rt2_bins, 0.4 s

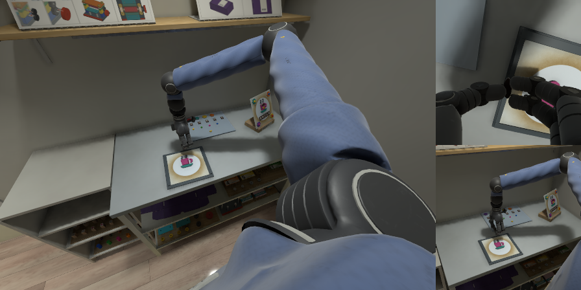R 750 -363 858, 0 0 -100, -98 18 0, 4, tips 0 -15 159, 15 11 160, -15 11 160. Camera 119 -61 1493, 54 -48 -69, -66 -75 0

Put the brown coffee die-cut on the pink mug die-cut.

0 88 160 122 127 128 96 254 128 128 128 128 128 128 128 129 128
